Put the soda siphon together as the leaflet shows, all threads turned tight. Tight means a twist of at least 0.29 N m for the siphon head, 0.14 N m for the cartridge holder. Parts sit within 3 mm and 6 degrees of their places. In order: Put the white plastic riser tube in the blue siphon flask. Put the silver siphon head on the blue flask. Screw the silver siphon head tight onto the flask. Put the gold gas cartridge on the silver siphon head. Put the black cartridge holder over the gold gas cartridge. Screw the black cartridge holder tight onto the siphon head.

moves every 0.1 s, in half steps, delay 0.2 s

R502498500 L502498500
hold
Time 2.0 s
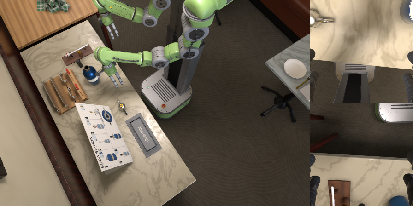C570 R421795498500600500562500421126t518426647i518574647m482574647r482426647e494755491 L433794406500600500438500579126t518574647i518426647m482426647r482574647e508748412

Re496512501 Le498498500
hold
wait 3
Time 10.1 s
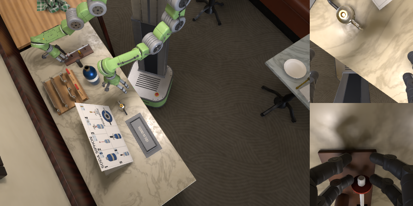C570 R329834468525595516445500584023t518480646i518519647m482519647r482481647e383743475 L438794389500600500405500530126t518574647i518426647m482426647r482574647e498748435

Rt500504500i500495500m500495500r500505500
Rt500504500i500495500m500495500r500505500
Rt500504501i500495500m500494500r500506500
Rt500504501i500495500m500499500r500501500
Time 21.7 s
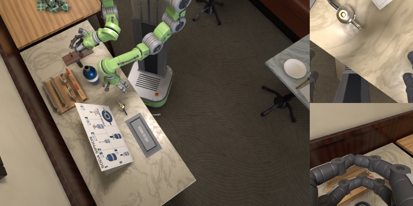C570 R389738423409542493492500600000t518485642i518497639m482505642r482495642e433751493 L439794388500600500405500530126t518574647i518426647m482426647r482574647e498748435

Rt500508497i500491495m500486492r500514492
Rt500525488i500471479m500469477r500531477
Rt500530484i500464471m500463469r500537469
Rt500520489i500474480m500467473r500533473
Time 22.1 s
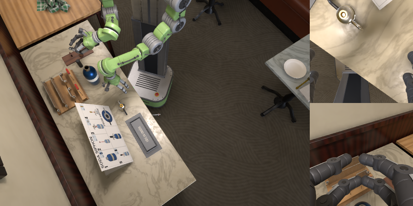C570 R389738423409542493492500600000t518486642i518497639m482505642r482495642e433751493 L438794388500600500405500530126t518574647i518426647m482426647r482574647e498748435

Rt500514493i500483488m500474482r500526482
Rt500507497i500491495m500482490r500518489
Rt500501500i500499500m500490496r500510496
Rt500493503i500508505m500499501r500501501
Rt500490503i500512506m500503503r500497503
Rt500495501i500507503m500499500r500501500
Rt500513494i500485490m500481488r500520487
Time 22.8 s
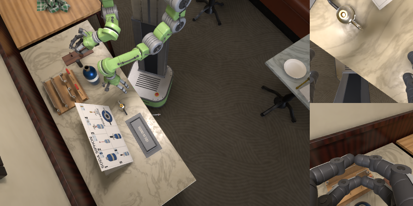C570 R389738423409542493492500600002t518483644i518500642m482506643r482493644e433751493 L439794388500600500405500530126t518574647i518426647m482426647r482574647e498748435

Rt500527486i500467475m500467473r500534473
Rt500527485i500467473m500466469r500535469
Rt500517491i500478484m500471477r500529477
Rt500510496i500487492m500479487r500522486
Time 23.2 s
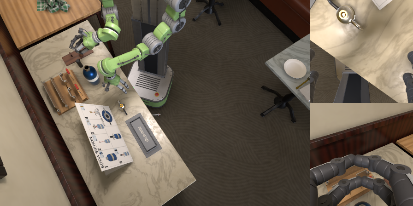C570 R389738423409542493492500600000t518486642i518497639m482505641r482495641e433751493 L439794388500600500405500530126t518574647i518426647m482426647r482574647e498748435

Rt500504499i500495498m500486494r500514493
Rt500497502i500504503m500495499r500505499
Rt500490503i500512506m500503503r500497503
hold
Rt500502499i500499499m500493496r500507496
Rt500520492i500477485m500474483r500526483
Rt500531484i500463470m500463469r500537469
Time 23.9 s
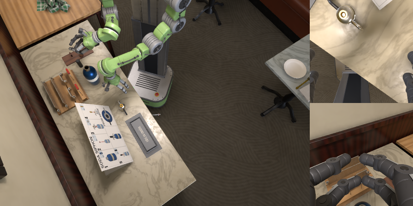C570 R389738423409542493492500600011t518478645i518506644m482507644r482493644e433751493 L438794388500600500405500530126t518574647i518426647m482426647r482574647e498748435

Rt500523487i500471476m500465471r500535471
Rt500515492i500480486m500473480r500528480
Rt500508496i500489493m500481488r500520488
Rt500502499i500497499m500489494r500512494
Rt500495502i500506504m500497500r500503500
Rt500491503i500512506m500503503r500496503
Rr500497502
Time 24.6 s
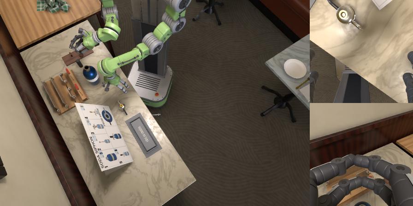C570 R389738423409542493492500600000t518486642i518497639m482505642r482495642e433751493 L438794388500600500405500530126t518574647i518426647m482426647r482574647e498748435

Rt500509497i500489494m500484491r500515491
Rt500525488i500469478m500467476r500533476
Rt500529484i500464471m500463469r500536469
Rt500519489i500476481m500468475r500531475
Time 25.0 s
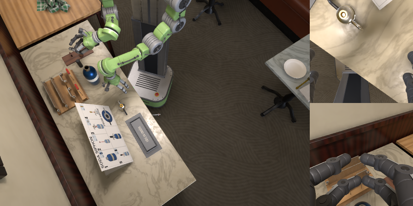C570 R389738423409542493492500600000t518485643i518499641m482505643r482495642e433751493 L438794388500600500405500530126t518574647i518426647m482426647r482574647e498748435

Rt500512494i500485490m500476484r500523484
Rt500505498i500493496m500484491r500515492
Rt500498501i500502501m500493497r500507498
Rt500491503i500511505m500502502r500498502
Rt500491503i500512506m500503503r500497503
Rt500501500i500500501m500493497r500507497
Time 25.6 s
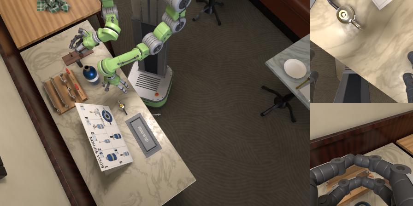C570 R389738423409542493492500600000t518485643i518498640m482506642r482494642e433751493 L439794388500600500405500530126t518574647i518426647m482426647r482574647e498748435

Rt500519492i500478486m500476484r500524484
Rt500530483i500463470m500464468r500536468
Rt500523486i500470475m500466470r500534470
Rt500517491i500478484m500471478r500529478
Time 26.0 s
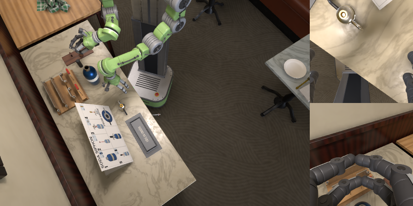C570 R389738423409542493492500600000t518487642i518497639m482505642r482495641e433751493 L439794388500600500405500530126t518574647i518426647m482426647r482574647e498748435

Rt500510495i500486491m500478486r500521486
Rt500503498i500495497m500486493r500513493
Rt500496501i500503502m500495499r500505499
Rt500490503i500512506m500504503r500497503
Ri500512506
Rt500499501i500503502m500497499r500504499
Rt500517494i500479488m500477487r500523487
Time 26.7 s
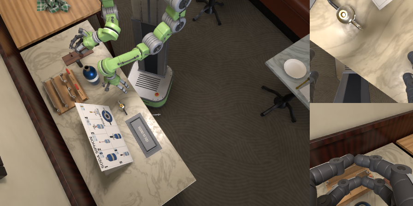C570 R389738423409542493492500600007t518480644i518503642m482507644r482493643e433751493 L439794388500600500405500530126t518574647i518426647m482426647r482574647e498748435

Rt500529486i500464473m500464472r500536472
Rt500526486i500467474m500464470r500535470
Rt500519490i500477483m500469476r500530476
Rt500512494i500485490m500477484r500522484
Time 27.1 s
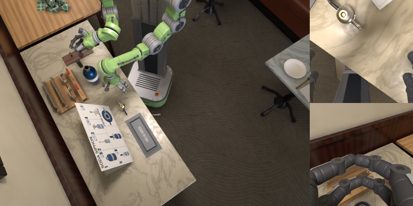C570 R389738423409542493492500600000t518487642i518496639m482505642r482496642e433751493 L438794388500600500405500530126t518574647i518426647m482426647r482574647e498748435

Rt500505497i500494496m500485491r500514491
Rt500498500i500502501m500494497r500506497
Rt500491503i500512506m500503503r500497503
Rr500497503
Rt500503499i500498499m500491496r500509496
Rt500520491i500475483m500473482r500527482
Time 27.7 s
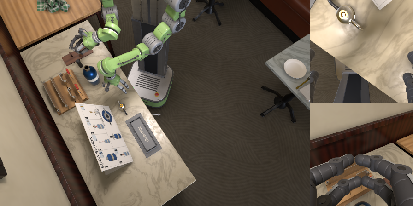C570 R389738423409542493492500600006t518481644i518502643m482507644r482493643e433751493 L438794388500600500405500530126t518574647i518426647m482426647r482574647e498748435

Rt500530484i500463470m500463469r500538469
Rt500522488i500472477m500465471r500535471
Rt500515493i500481487m500473481r500527481
Rt500508496i500489493m500481488r500519488
Rt500501500i500498499m500489495r500511495
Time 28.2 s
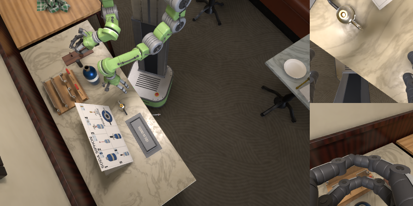C570 R389738423409542493492500600000t518486642i518497639m482505642r482495642e433751493 L438794388500600500405500530126t518574647i518426647m482426647r482574647e498748435

Rt500494502i500507503m500498500r500502500
Rt500490503i500512506m500503503r500497503
Rt500493502i500509504m500501501r500499501
Rt500511495i500487492m500482489r500517489
Rt500527487i500468476m500468474r500532474
Rt500528485i500465473m500465470r500535470
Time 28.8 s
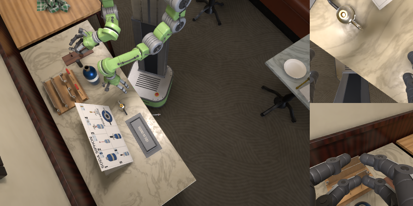C570 R389738423409542493492500600006t518481644i518503642m482506643r482494643e433751493 L438794388500600500405500530126t518574647i518426647m482426647r482574647e498748435

Rt500518490i500477483m500470476r500529477
Rt500511495i500486491m500477485r500522486
Rt500505498i500494497m500485492r500514493
Rt500498501i500503502m500494498r500506498
Rt500491503i500512506m500503503r500497503
Rt500491503r500497503
Rt500502499i500497499m500491496r500508496
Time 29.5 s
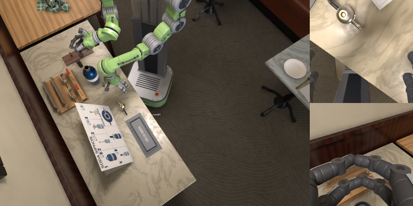C570 R389738423409542493492500600000t518485643i518498640m482506643r482494642e433751493 L439794388500600500405500530126t518574647i518426647m482426647r482574647e498748435

Rt500520491i500475484m500473482r500527482
Rt500530483i500463470m500463468r500537468
Rt500522487i500473477m500465471r500535471
Rt500515493i500482487m500473481r500527481
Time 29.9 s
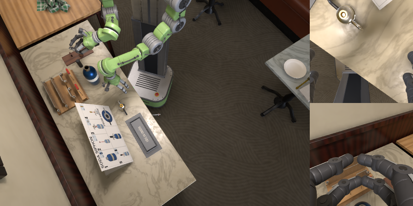C570 R389738423409542493492500600000t518486642i518498640m482505643r482495642e433751493 L438794388500600500405500530126t518574647i518426647m482426647r482574647e498748435

Rt500508497i500490494m500481489r500519489
Rt500501500i500498499m500489495r500511495
Rt500494502i500507504m500498500r500502500
Rt500491503i500512506m500503503r500497503
Rt500493502i500509504m500501501r500499501
Rt500511495i500487492m500483489r500517489
Rt500526487i500468476m500466474r500534474
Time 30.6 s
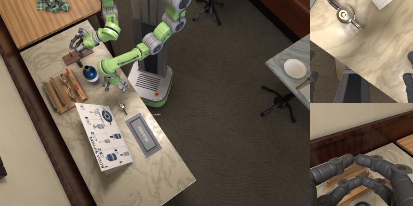C570 R389738423409542493492500600005t518481644i518502642m482507644r482493643e433751493 L439794388500600500405500530126t518574647i518426647m482426647r482574647e498748435

Rt500528485i500466473m500464470r500536470
Rt500518491i500478484m500469477r500530477
Rt500511495i500486491m500477485r500522485
Rt500504498i500494497m500485492r500514492
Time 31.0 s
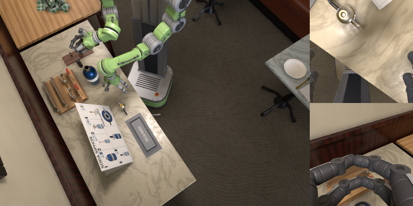C570 R389738423409542493492500600000t518487641i518496638m482505642r482496641e433751493 L438794388500600500405500530126t518574647i518426647m482426647r482574647e498748435

Rt500497501i500503502m500493498r500506498
Rt500491503i500512506m500503502r500497503
Rt500491503i500512506m500503502
Rt500503500i500498499m500492496r500509496
Rt500520491i500475484m500473482r500527482
Rt500531484i500463470m500463469r500537469
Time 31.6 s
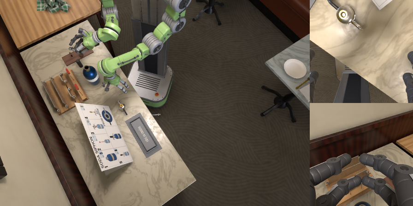C570 R389738423409542493492500600012t518478645i518506644m482508644r482492644e433751493 L438794388500600500405500530126t518574647i518426647m482426647r482574647e498748435

Rt500522487i500472477m500465471r500534471
Rt500515492i500482487m500473481r500527481
Rt500508496i500490494m500481489r500519489
Rt500502499i500497498m500488494r500512494
R493506504498506498500t500497501i500504502m500495498r500504498
R481516508496514493500t500482503i500526507m500518504r500482504
R464528514493524485500t500470504i500546508m500540505r500460505
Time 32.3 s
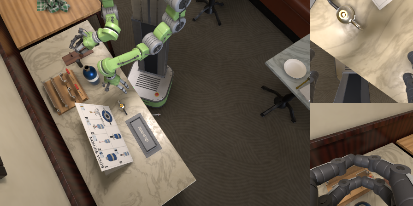C570 R389738423409542493492500600000t518486642i518497639m482505642r482495642e433751493 L438794388500600500405500530126t518574647i518426647m482426647r482574647e498748435

R449540519489536480500t500471503i500545505m500542504r500459504
R441550528487544478500t500484501i500528501m500528501r500472501
R436554535485548479500t500495500i500511499m500511499r500489499
R434558543481550480500t500501500m500502499r500498499
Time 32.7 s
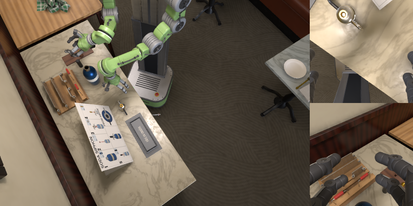C570 R380746427415552509514506599068t518456647i518540647m482542648r482459647e434752487 L439794389500600500405500530126t518574647i518426647m482426647r482574647e498748435

R434560554480552482500i500500499m500499500r500501500
R436562563480554482500i500499500m500498500r500502500
R440564573480556484500t500501500m500498500
R449564583480556486500t500501500i500499500m500498500r500502500
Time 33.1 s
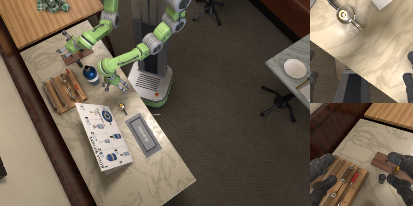C570 R366759437431566531551514585074t518455647i518545646m482546647r482454647e431753483 L438794388500600500405500530126t518574647i518426647m482426647r482574647e498748435

R459564591481556488500i500499500e490504508
R471562599483554487500t500501500
R482560604485552489500i500499500m500499500r500501500
R495554608486548491500e509508521
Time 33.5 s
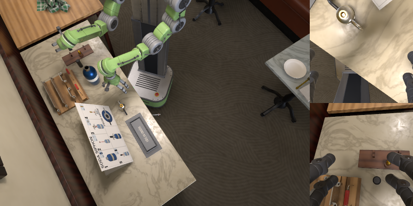C570 R355774456455578544582517554073t518456647i518544647m482545647r482455647e429755484 L438794388500600500405500530126t518574647i518426647m482426647r482574647e498747435

R506550609488546490500t500501500i500499500m500498500r500501500e515504521
R518546611490544490500m500499500r500501500
R527540611490540490500
R537534611492536490500
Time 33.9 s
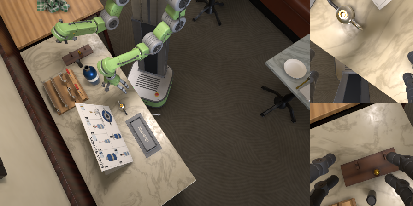C570 R355786479479585548597513520071t518457647i518544647m482544647r482456647e432757488 L438794389500600500405500530126t518574647i518426647m482426647r482574647e498747435

R545530611492534492500
R553524609494532493500
R559520608496530493500
R564514605497526495500
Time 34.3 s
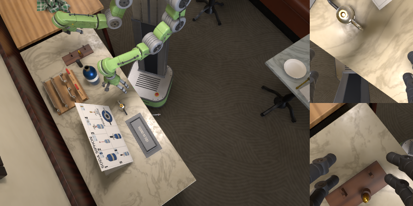C570 R364794502497590544599507492071t518457647i518543647m482543647r482456647e439758490 L438794389500600500405500530126t518574647i518426647m482426647r482574647e498747435

R570510601499522494500
R575506596501520496500
R576502592503520495500
R566500576505516497500
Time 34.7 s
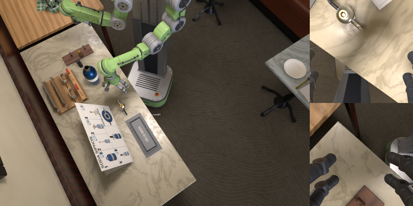C570 R378797524510591540596502473071t518457647i518543647m482543647r482456647e446759486 L438794389500600500405500530126t518574647i518426647m482426647r482574647e498747435

R549500555505510497500
R529498530
R511498514
hold
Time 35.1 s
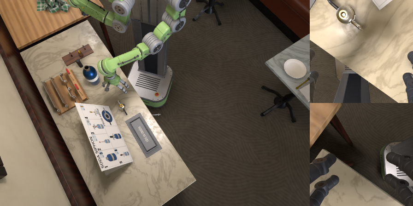C570 R389798537515590540593501464071t518457647i518543647m482543647r482457647e449759482 L439794388500600500405500530126t518574647i518426647m482426647r482574647e498747435

R502500502500500500500
hold
Lt500499500i500501500m500501500r500499500
L516500498500494500500
L535504492500486498500
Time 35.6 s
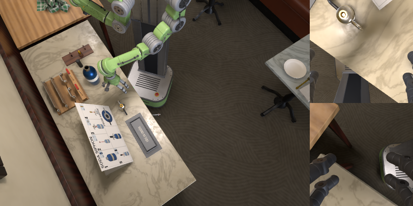C570 R391798538516590541593500463071t518457647i518543647m482543647r482457647e449759482 L438794388500600500405500530126t518574647i518426647m482426647r482574647e498747435

L564510486499476496500
R502498502 L589512478499464496500
L605514473497456497500
L612516471497454495500
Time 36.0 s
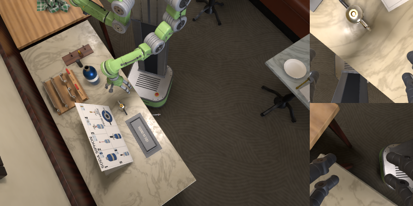C570 R391798538516590541593500464071t518457647i518543647m482543647r482457647e449759482 L445796387502600500402502521126t518573647i518427647m482427647r482573647e502749436

L614516471496454493500
L612516471496454493500
L612518471496454493500
L612518471495454495500
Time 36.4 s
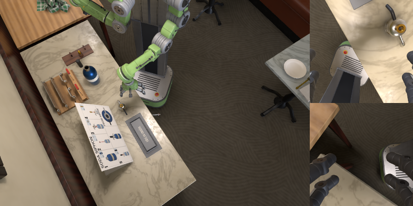C570 R391797538516590541593500464071t518457647i518543647m482543647r482457647e449759482 L468799380504600499401504488126t518573647i518427647m482427647r482573647e513752440

L610516471495454495500
L612516471494454493500
L612518469494454493500
L612518469492454493500
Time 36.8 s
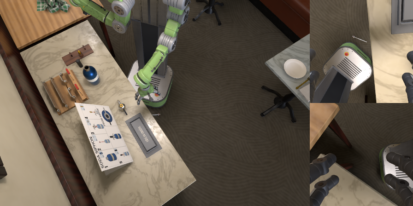C570 R391797538516590541593500464071t518457647i518543647m482543647r482457647e449759482 L492803374508600498411506455126t518573647i518427647m482427647r482573647e520755443

L612516471492454493500
L612516469492454493500
L612516469490454494500
L612518469490454494500
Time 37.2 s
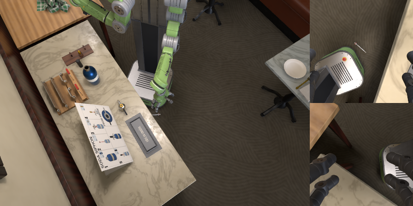C570 R391797538516590541593500464071t518457647i518543647m482543647r482457647e449759482 L519807366513599498435507424126t518573647i518427647m482427647r482573647e525757442

L610516471490454494500
L606514470490456494500
L587512477493466495500
L564508484493476495500
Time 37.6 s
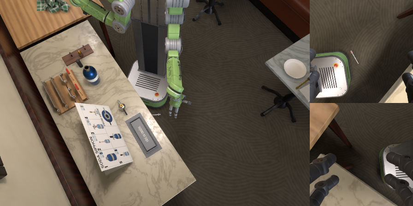C570 R391797538516590541593500464071t518457647i518543647m482543647r482457647e449759482 L543811360517599497465503407126t518573647i518427647m482427647r482573647e529758437

L535504490495486497500
L514500497
hold
hold
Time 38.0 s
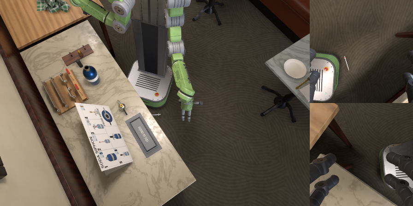C570 R391797538516590541593500464071t518457647i518543647m482543647r482457647e449759482 L554812356519598496480500402126t518573647i518427647m482427647r482573647e531758435

hold
hold
B500501500
B498505500
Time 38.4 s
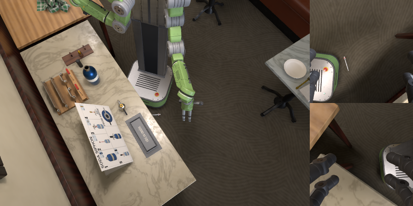C570 R391797538516590541593500464071t518457647i518543647m482543647r482457647e449759482 L555812356519598496480500402126t518573647i518427647m482427647r482573647e531758434

B495513501
B491521502
B488529503
B486536503
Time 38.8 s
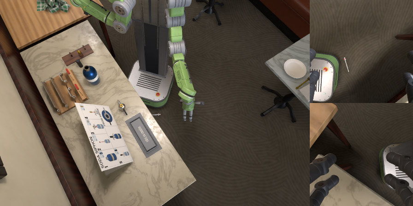C570 R393798538516590541593500464071t518457647i518543647m482543647r482457647e451759482 L558812356520598496480500402126t518573647i518427647m482427647r482573647e534758435

B483543503
B481549504
B479554505
B477557505
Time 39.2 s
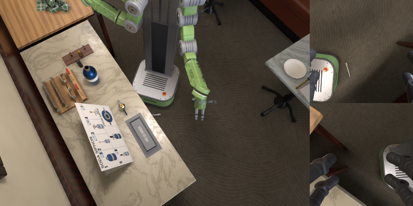C570 R412797539515590541594500465071t518457647i518543647m482543647r482457647e468759483 L577812358520598496481500402126t518573647i518427647m482427647r482573647e550758436

B476559505
B475562505
B475563505
B475563505
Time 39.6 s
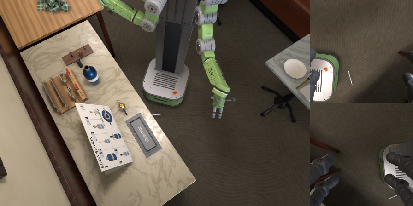C570 R437797539515590541594500466071t518457647i518543647m482543647r482457647e493759484 L606812362520598497482500402126t518573647i518427647m482427647r482573647e577758439

B476561506
B476559506
B477556505
B480552504
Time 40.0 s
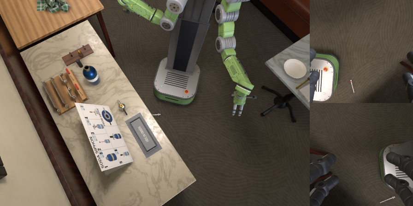C570 R466797541514590542595501468071t518457647i518543647m482543647r482457647e523759487 L637812366519598497484500401126t518573647i518427647m482427647r482573647e607758442

B482546504
B484540503
B487533503
B490526502
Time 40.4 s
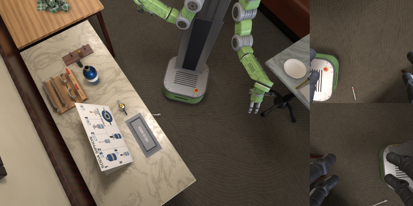C570 R489797542513590542595501469071t518457647i518543647m482543647r482457647e547759489 L662812369519598497485500401126t518573647i518427647m482427647r482573647e632758446

B493518502
B496510501
hold
hold
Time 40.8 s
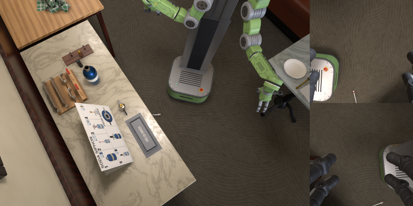C570 R500797543513590542595501469071t518457647i518543647m482543647r482457647e560759490 L674812371519598497486500401126t518573647i518427647m482427647r482573647e645758448

hold
hold
hold
hold
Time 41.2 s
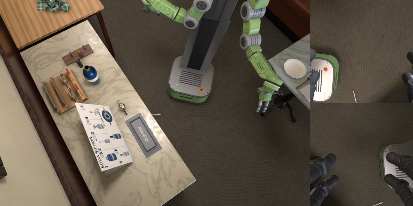C570 R498797543513590542595500469071t518457647i518543647m482543647r482457647e560759490 L673812371520598497486500401126t518573647i518427647m482427647r482573647e645758448

R502510483499506504500t500505500i500495500m500495500r500505500
R501524459496512509500t500511500i500489500m500489500r500511500
R499538431493520514500t500512500i500488500m500488500r500512500
R499550410492528518500t500501500i500498500m500498500r500502500
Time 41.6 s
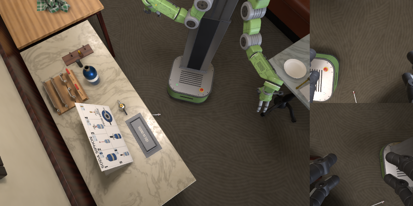C570 R499800538512591540594503465061t518462647i518539647m482539647r482461647e563759490 L674812371520598497486500401126t518573647i518427647m482427647r482573647e646758448

R502558399492532518500t500510498i500485497m500485497r500515497
R505560394490534519500t500503500i500498500m500497500r500503500
R509558392489532517500t500507499i500491499m500491499r500509499
R511558391491532514500t500517495i500476492m500476492r500524492
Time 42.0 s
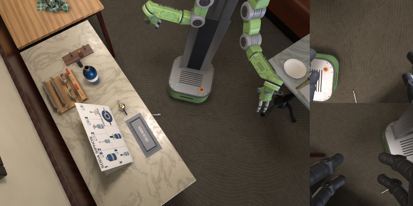C570 R499810520509593535585511448042t518470646i518529646m482529646r482471646e569760494 L674812371520598497486500401126t518573647i518427647m482427647r482573647e646758448

R513558393490532512500t500499501i500501501m500502501r500499501
R515558392490532512500t500494502m500508502r500492502
R517556392490532512500
R519556391492530512500
